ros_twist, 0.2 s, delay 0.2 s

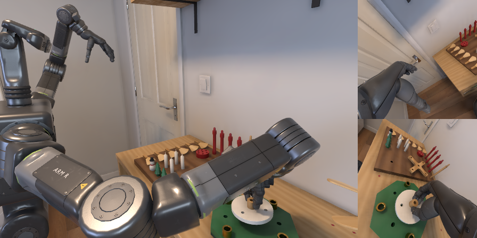R 495 -487 90, 0 0 -100, 50 87 0, 13, tips 15 31 124, 24 61 126, 6 56 125, -10 43 56, -22 42 51. L 330 303 453, 0 0 -100, -100 0 0, 96, tips 15 12 123, 21 -106 124, 4 -106 125, -13 -107 122, -28 -104 102. Base. Camera 113 -785 437, 49 83 -27, 86 -52 -4

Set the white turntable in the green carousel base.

right_twist: {linear: {x: 0.011, y: 0.000, z: -0.012}, angular: {x: 0.07, y: 0.09, z: -0.07}}
right_gripper: {position: 0.000}
right_thumb: {thumb_x: 0.000, thumb_y: 0.000, thumb_z: 0.000}
right_index: {index_x: 0.000, index_y: 0.000, index_z: 0.000}
right_middle: {middle_x: 0.000, middle_y: 0.000, middle_z: 0.000}
right_ring: {ring_x: 0.000, ring_y: 0.000, ring_z: 0.000}
right_little: {little_x: 0.000, little_y: 0.000, little_z: 0.000}
left_twist: {linear: {x: 0.000, y: 0.000, z: 0.000}, angular: {x: 0.00, y: 0.00, z: 0.00}}
left_gripper: {position: 0.096}
left_thumb: {thumb_x: 0.000, thumb_y: 0.000, thumb_z: 0.000}
left_index: {index_x: 0.000, index_y: 0.000, index_z: 0.000}
left_middle: {middle_x: 0.000, middle_y: 0.000, middle_z: 0.000}
left_ring: {ring_x: 0.000, ring_y: 0.000, ring_z: 0.000}
left_little: {little_x: 0.000, little_y: 0.000, little_z: 0.000}
cmd_vel: {linear: {x: 0.000, y: 0.000}, angular: {z: 0.00}}
